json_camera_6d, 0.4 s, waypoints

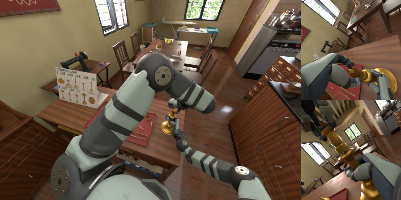R 118 118 704, -74 -47 48, 67 -55 50, 0, tips 13 39 102, 18 42 105, 4 36 103, -10 38 102. L 144 58 608, -1 69 72, 50 63 -60, 38, tips 12 -14 104, 19 -65 105, 6 -64 105, -9 -34 55. Base. Head 33 46. Camera 1547, 0 -69 -72
{"right": {"position": [0.118, 0.118, 0.704], "rotation": [-0.028, -0.694, -0.719, 0.673, -0.545, 0.500], "gripper": 0.000, "thumb": [0.013, 0.039, 0.102], "index": [0.018, 0.042, 0.105], "middle": [0.004, 0.036, 0.103], "ring": [-0.010, 0.038, 0.102]}, "left": {"position": [0.144, 0.058, 0.608], "rotation": [0.868, -0.355, 0.346, 0.496, 0.631, -0.596], "gripper": 0.038, "thumb": [0.012, -0.014, 0.104], "index": [0.019, -0.065, 0.105], "middle": [0.006, -0.064, 0.105], "ring": [-0.009, -0.034, 0.055]}, "base": [0.000, 0.000, 0.000], "head": [0.570, 0.803]}

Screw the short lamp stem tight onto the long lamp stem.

{"right": {"position": [0.119, 0.121, 0.704], "rotation": [-0.029, -0.694, -0.719, 0.675, -0.544, 0.498], "gripper": 0.000, "thumb": [0.018, 0.049, 0.098], "index": [0.016, 0.024, 0.095], "middle": [0.004, 0.035, 0.102], "ring": [-0.010, 0.038, 0.102]}, "left": {"position": [0.143, 0.059, 0.608], "rotation": [0.821, -0.409, 0.398, 0.571, 0.596, -0.564], "gripper": 0.039, "thumb": [0.013, -0.014, 0.104], "index": [0.019, -0.065, 0.105], "middle": [0.006, -0.064, 0.105], "ring": [-0.009, -0.034, 0.055]}, "base": [0.000, 0.000, 0.000], "head": [0.569, 0.803]}
